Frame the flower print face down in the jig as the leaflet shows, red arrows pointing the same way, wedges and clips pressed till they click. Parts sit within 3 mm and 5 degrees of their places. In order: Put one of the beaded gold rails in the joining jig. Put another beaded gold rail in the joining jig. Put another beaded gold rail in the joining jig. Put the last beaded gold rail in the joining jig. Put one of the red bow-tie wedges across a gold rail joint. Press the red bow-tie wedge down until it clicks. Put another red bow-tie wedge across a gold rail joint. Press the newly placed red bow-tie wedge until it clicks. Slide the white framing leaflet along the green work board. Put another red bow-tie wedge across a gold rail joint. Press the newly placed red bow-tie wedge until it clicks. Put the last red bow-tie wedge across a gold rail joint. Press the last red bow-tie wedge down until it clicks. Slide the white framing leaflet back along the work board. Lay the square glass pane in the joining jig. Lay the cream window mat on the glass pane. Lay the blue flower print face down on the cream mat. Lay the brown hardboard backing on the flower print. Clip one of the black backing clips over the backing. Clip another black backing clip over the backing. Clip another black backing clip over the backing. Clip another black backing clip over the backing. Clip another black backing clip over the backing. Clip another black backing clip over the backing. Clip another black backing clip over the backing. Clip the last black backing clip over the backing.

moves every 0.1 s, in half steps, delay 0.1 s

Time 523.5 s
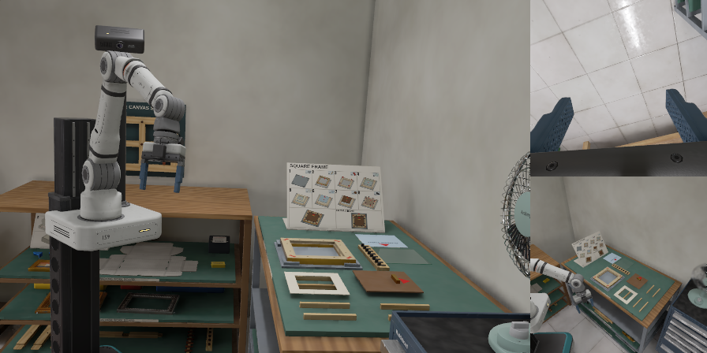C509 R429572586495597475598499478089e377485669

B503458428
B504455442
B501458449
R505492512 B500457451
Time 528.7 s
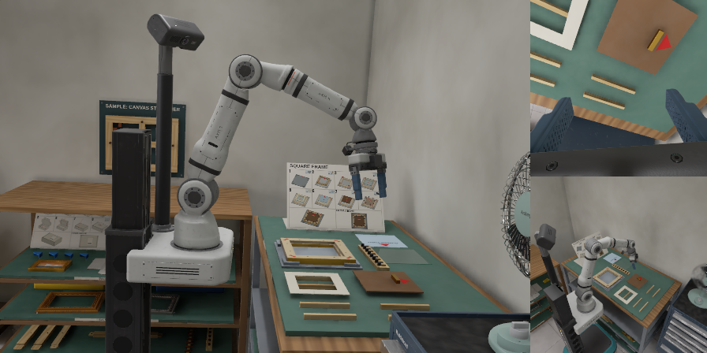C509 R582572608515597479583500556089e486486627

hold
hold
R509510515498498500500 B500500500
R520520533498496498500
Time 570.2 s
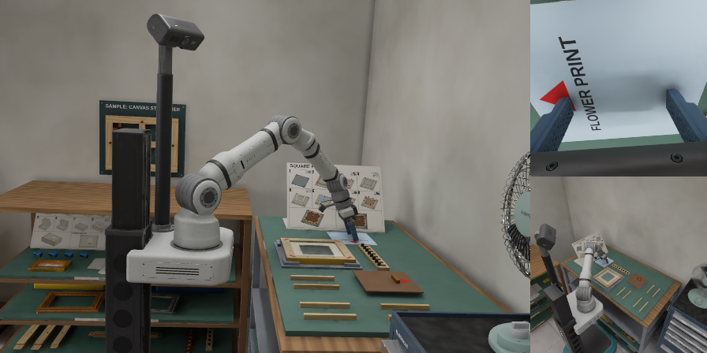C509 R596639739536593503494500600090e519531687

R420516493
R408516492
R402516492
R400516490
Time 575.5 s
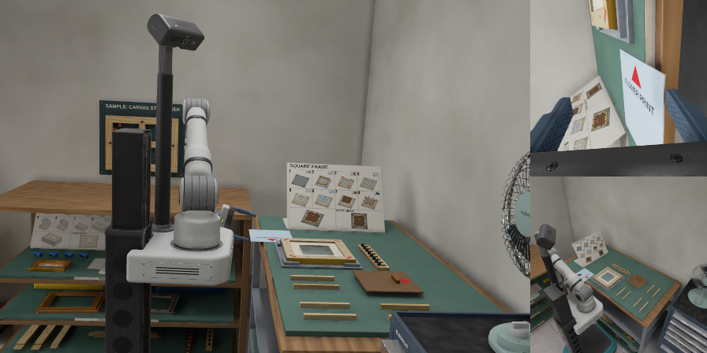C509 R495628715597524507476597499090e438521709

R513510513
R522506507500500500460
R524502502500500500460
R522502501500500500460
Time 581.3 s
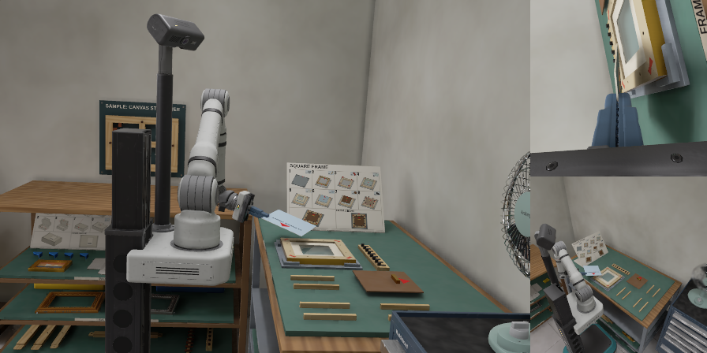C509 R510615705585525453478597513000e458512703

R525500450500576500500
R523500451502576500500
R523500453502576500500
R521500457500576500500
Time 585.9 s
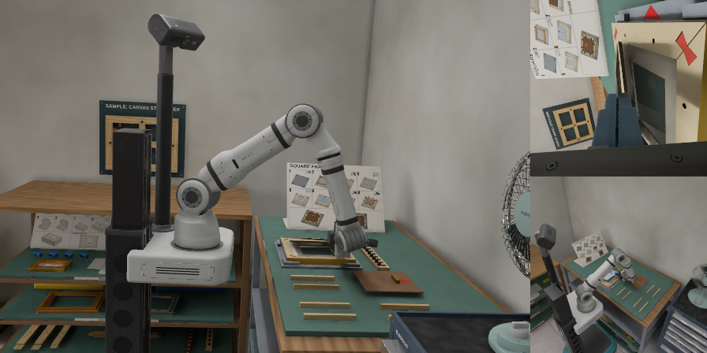C509 R566620658493530595499595470000e530519612

R506504504
R500502504500500496500
R498502504500500494500
R498502504500500494530
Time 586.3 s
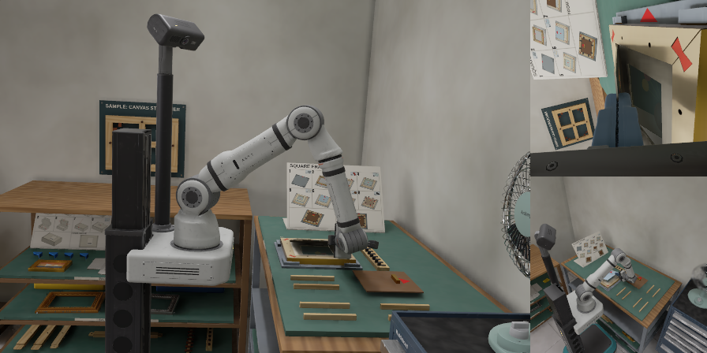C509 R567621659493530595500595470000e531520612

R498500502
hold
hold
hold
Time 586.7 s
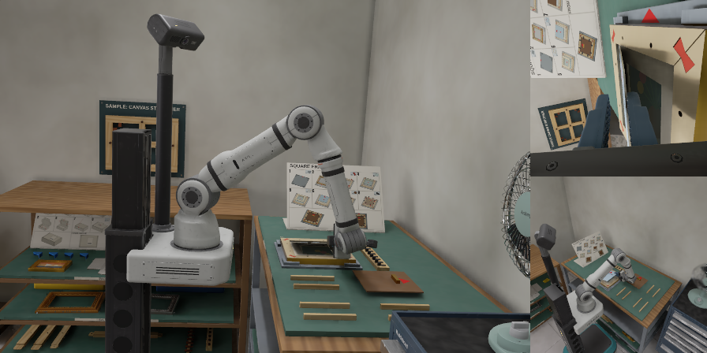C509 R567621660494530595503595470021e531520612

hold
R500500500498500500500
R500504500490500499500
R498508500480500499500
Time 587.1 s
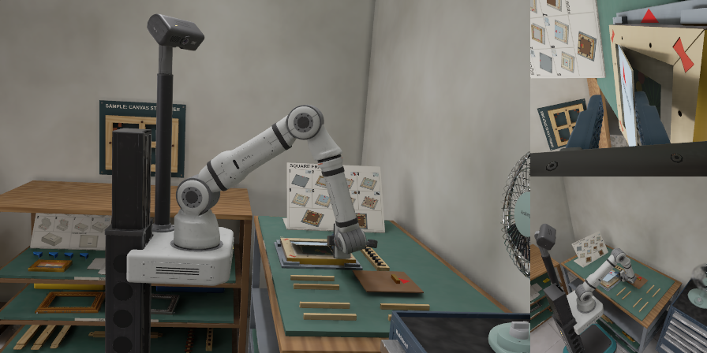C509 R567621660494531595503595469030e530519612

R498512500468500498500
R498514500460500497500
R500516500454500497500
R500516498454500497500
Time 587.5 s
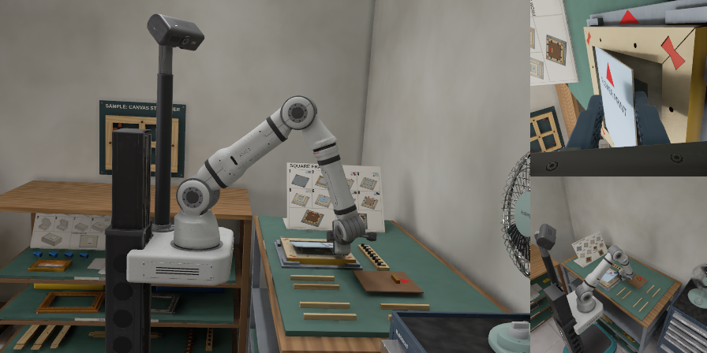C509 R567624660495552585504585448030e526513616

R500516498454500497500
R500514496454500497500
R498514496454500497500
R498512496454500497500
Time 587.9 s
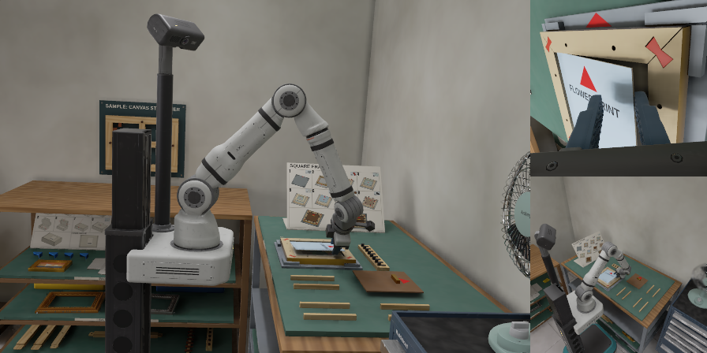C509 R567627659496577564505564423030e519505624

R500510496456500497500
R502508496460500497500
R500506494472500498500
R501502492486500499500
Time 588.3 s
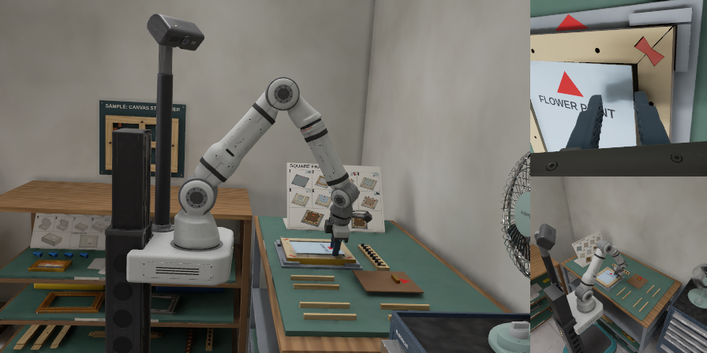C509 R567630658498592538506538408030e513500632

R501494490494500500500
R501484488
R499458488
R499436488
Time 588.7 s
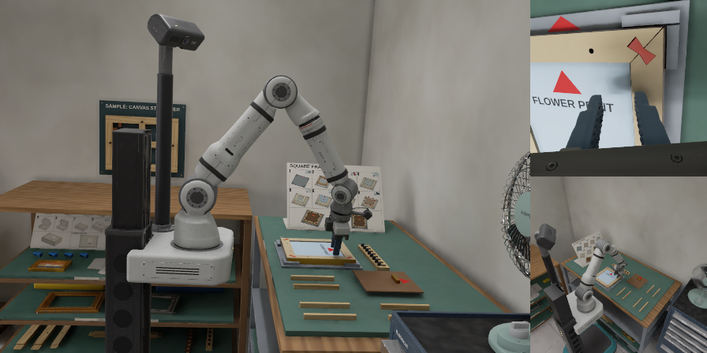C509 R567628656498594534506534406030e511499633

R501434490
R501448492
R500470494
hold
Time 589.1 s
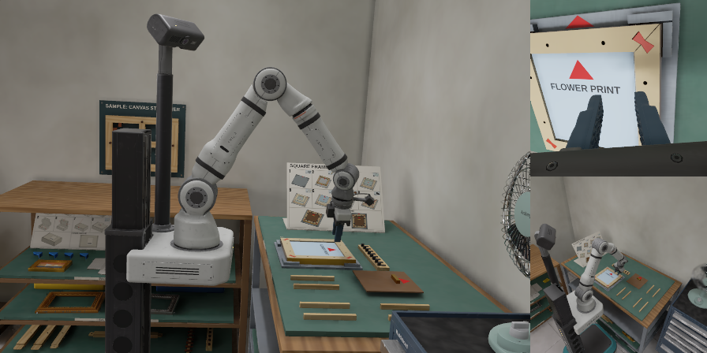C509 R567615654499594534506534406030e503494632

hold
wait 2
R500500500
hold
hold
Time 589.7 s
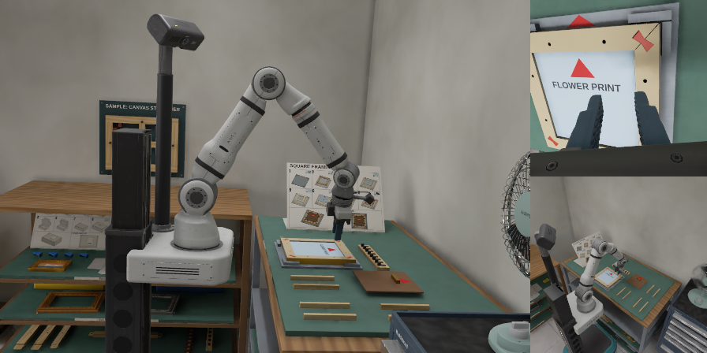C509 R567615654498594534506534406030e502493631

hold
R511502485498484500500
R526504466494466500500
R550508441488442497500
R565510424482424493500
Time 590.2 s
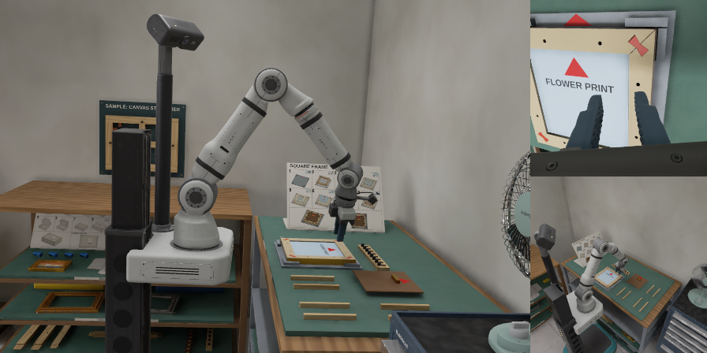C509 R569615651495595532517533407030e505495631

R574510412483414491500
R578510409483410489500
R580510409485408485500
R582508411487408481500
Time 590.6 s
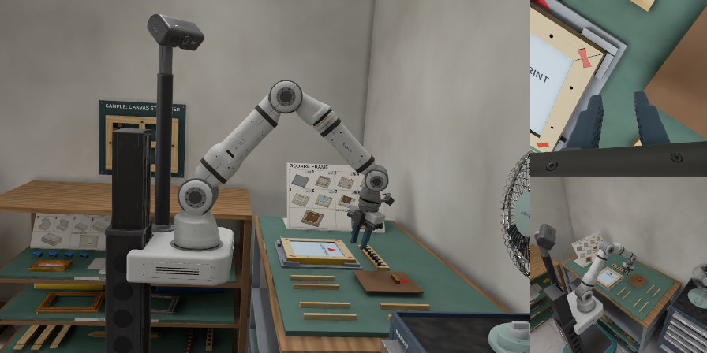C509 R583617634487598515568520429030e517503627

R582508413489410479500
R579508419493416480500
R562506436495432484500
R545504455497452488500
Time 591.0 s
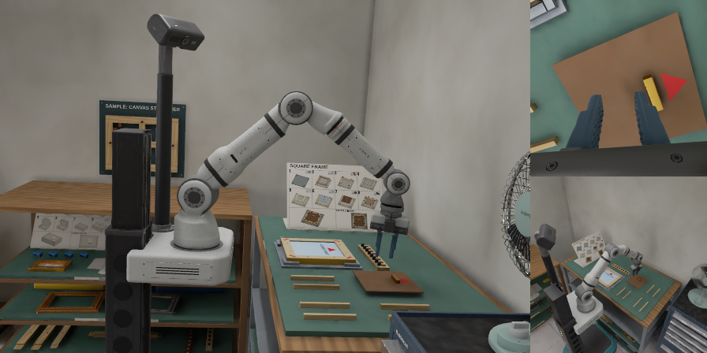C509 R600619616495600502598505483030e525511623

R523500479498474494500
hold
R500500500
hold
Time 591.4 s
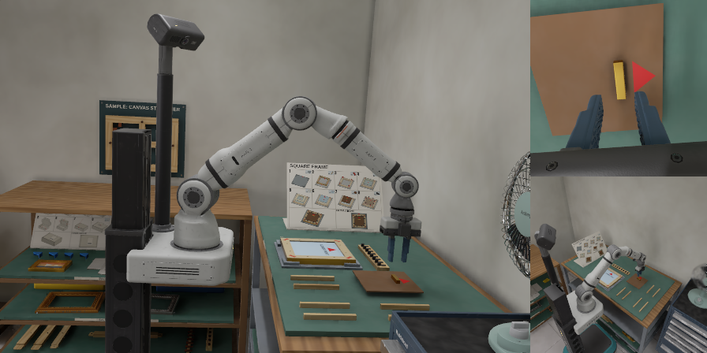C509 R606620610500600500600500506030e527514620

R500502500
R500518500
R502538502502500500500
R502552502502498500500
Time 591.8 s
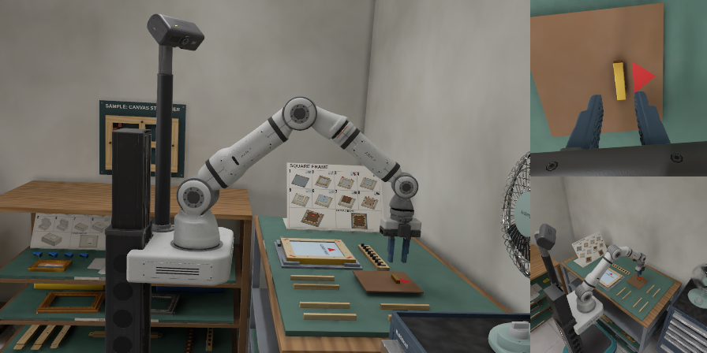C509 R606621610500600500600500506030e527514620

R502556502
R500550500
R500540500500500500476
R500522500
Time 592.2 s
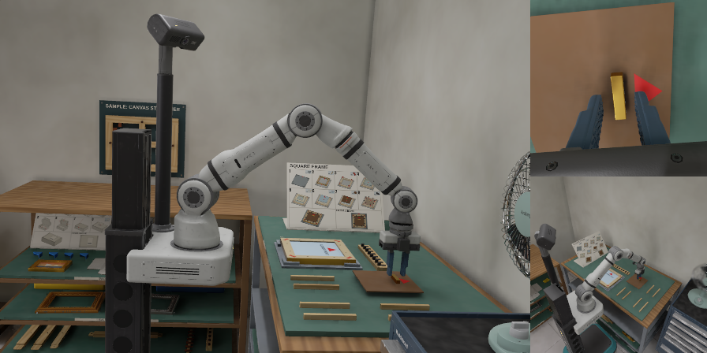C509 R607632611500600501600500507030e532519619

hold
hold
hold
hold
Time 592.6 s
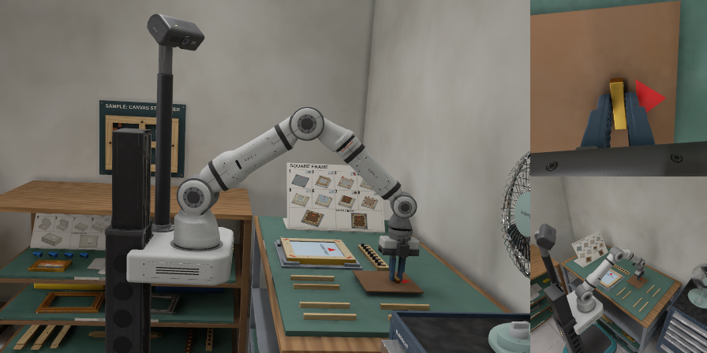C509 R607635611500600501600500507012e533521619

hold
hold
R500480500
R498460504
R485440519
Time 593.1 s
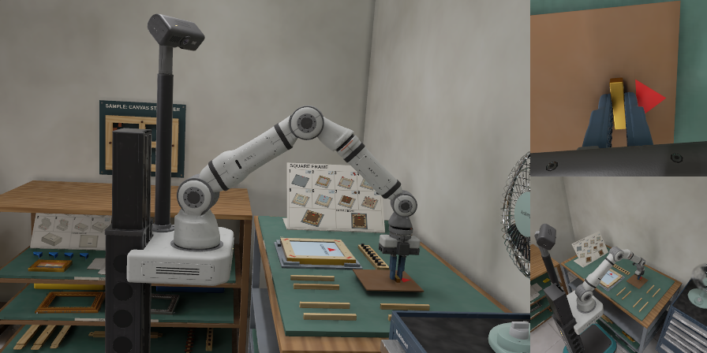C509 R607633611500600501600500506011e532520619

R467436540
R450452567
R434476588500500502500
R428494596
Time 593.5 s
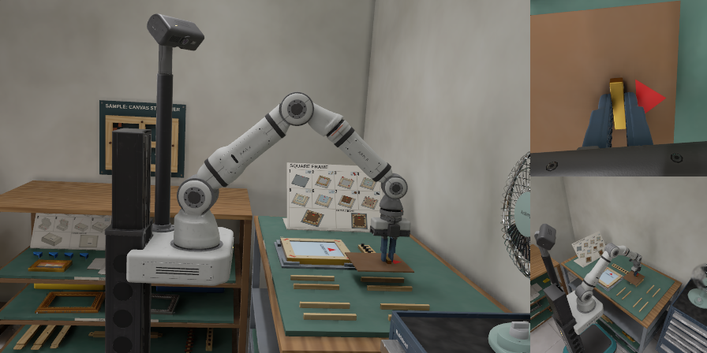C509 R599622621500600501600500506011e525511624

R426496597500500502500
R426496595
R426496597500500504500
R428496596
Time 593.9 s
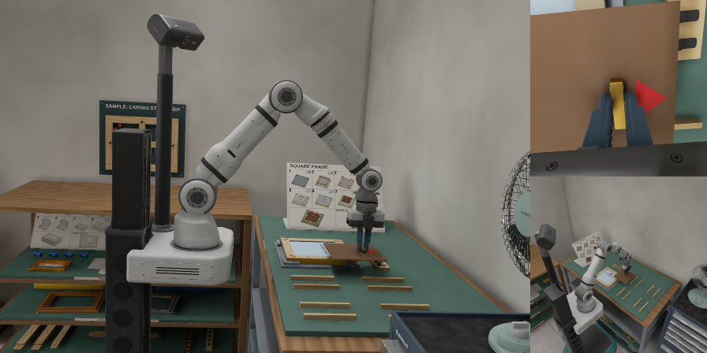C509 R584622640499600500600501506011e516502633

R428496596
R426496595
R426496595500500502500
R430498594500500504500
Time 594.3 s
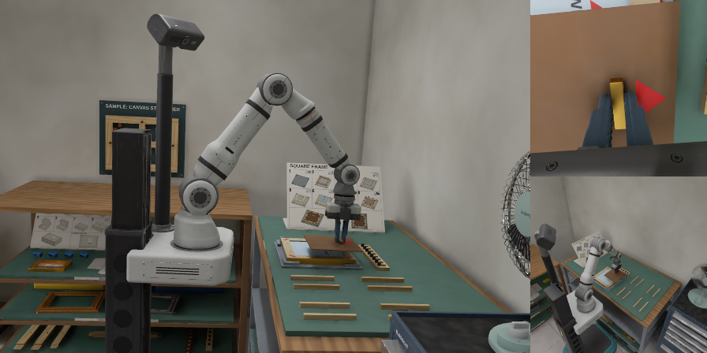C509 R569621660498600500600502506011e507497643

R437502584
R458516557
R480530527
R496526508
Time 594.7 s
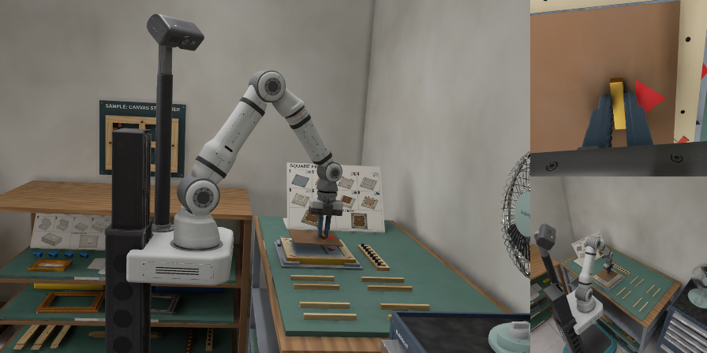C509 R557623675497600499600503506011e502495650

hold
hold
hold
hold
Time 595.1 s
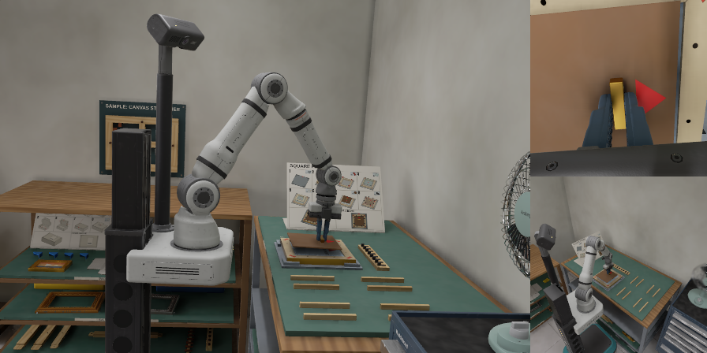C509 R557625675496600500600504506011e503496651

hold
R504508500506498500500
R508516501510498503500
R508520501510500503500
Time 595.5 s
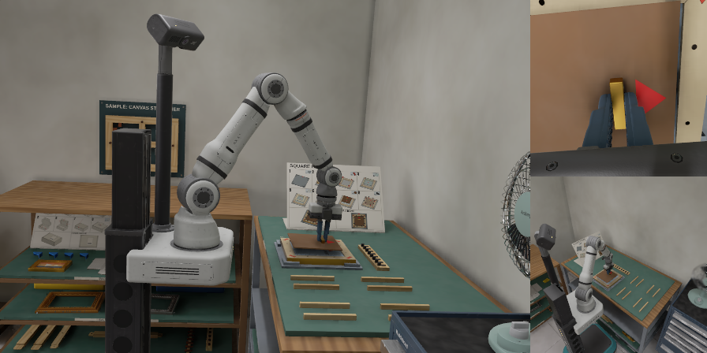C509 R558627676496600502600504507011e504497651

R506516500
R502510496
R504504492
R504502494498500500500
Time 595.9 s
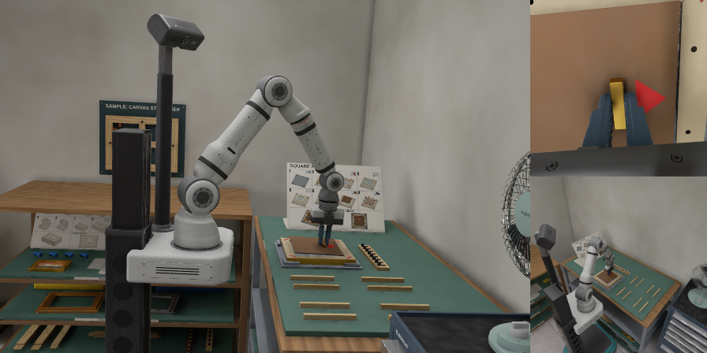C509 R559630675495600505600504507011e507499651

R502502500496500500500
R502504502494500500500
R504502502494500500500
R502502500496500498500
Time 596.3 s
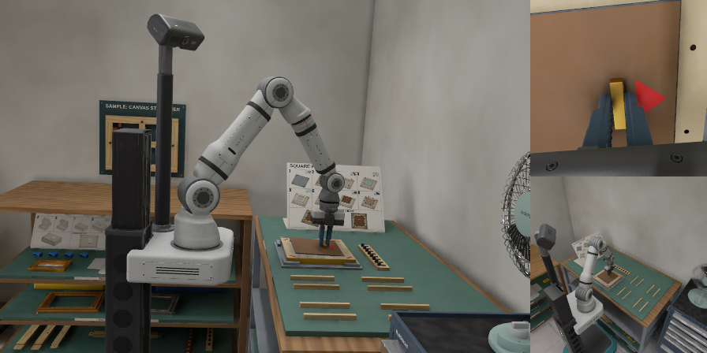C509 R560631675495600502600504507011e508499651

R500502500498500496500
R498502500500500496500
R500502500500500496500
R498504502500500496500
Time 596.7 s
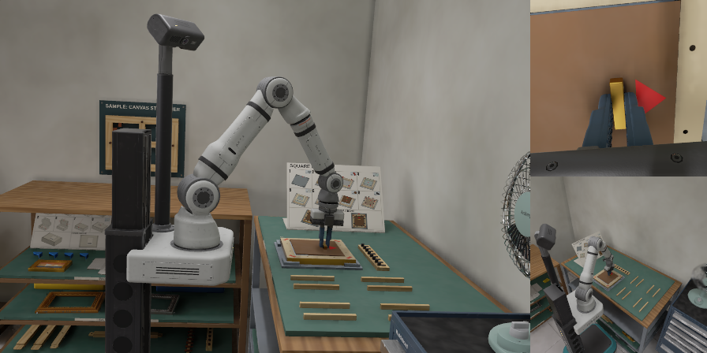C509 R560631675498600501600502507011e508499652

R498504502
R498502502500500498500
hold
hold
